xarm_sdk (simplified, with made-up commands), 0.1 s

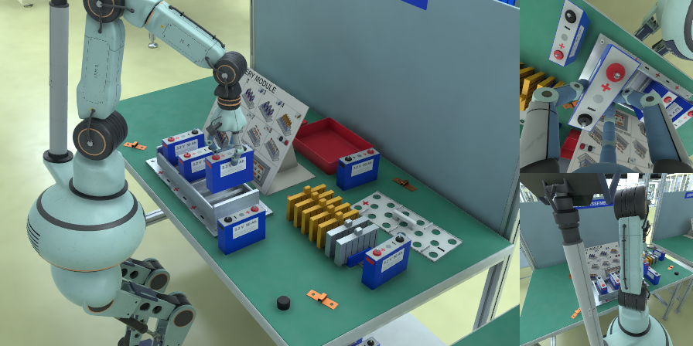R 228 -239 217, -7 0 -100, -1 100 0, 28, tips 0 -36 147, 9 12 141, -9 12 142. Base. Camera -495 -1528 1153, 45 70 -56, 84 -54 0
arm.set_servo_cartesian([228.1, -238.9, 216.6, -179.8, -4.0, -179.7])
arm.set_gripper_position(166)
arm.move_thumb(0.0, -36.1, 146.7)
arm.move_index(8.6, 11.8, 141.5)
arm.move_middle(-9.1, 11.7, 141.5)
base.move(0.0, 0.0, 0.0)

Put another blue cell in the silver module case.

arm.set_servo_cartesian([236.3, -188.4, 205.3, -180.1, -3.9, -179.6])
arm.set_gripper_position(75)
arm.move_thumb(0.0, 4.9, 125.7)
arm.move_index(9.1, -14.2, 132.9)
arm.move_middle(-9.1, -14.3, 133.5)
base.move(0.0, 0.1, 0.0)
